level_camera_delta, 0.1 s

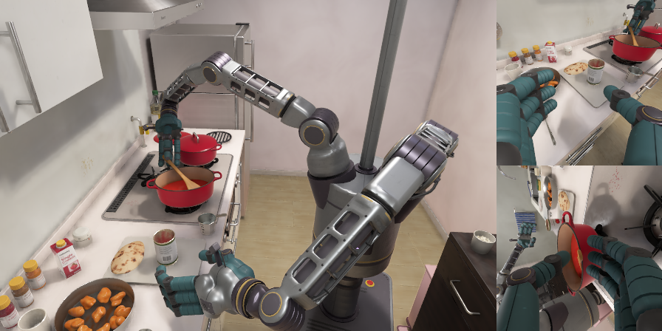R -370 733 1355, 10 54 -84, -12 84 53, 37, tips 0 -34 232, 37 29 235, 0 31 234, -37 29 235. L -171 716 668, -69 33 64, 68 0 73, 105, tips 0 68 232, 37 -65 234, 0 -65 234, -37 -65 235. Camera 1763, 0 49 87, 100 0 0

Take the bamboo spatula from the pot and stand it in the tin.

R500500500500500500491t500505500i500494500m500495500r500494500 L500500500t500499500i500499500m500500500r500500500
